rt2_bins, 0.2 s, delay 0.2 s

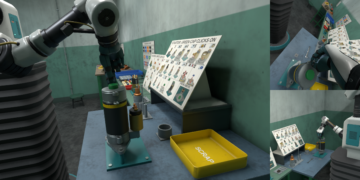R 485 -396 251, 7 -5 -100, 9 100 -4, 1, tips 15 38 124, 24 54 125, 6 56 124, -10 43 55, -22 42 51. Base. Camera 460 -959 361, 17 95 -25, 98 -20 -7

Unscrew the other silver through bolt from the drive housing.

0 128 128 128 131 127 78 227 128 125 128 128 130 128 128 130 128 128 128 128 128 128 128 128 128 128
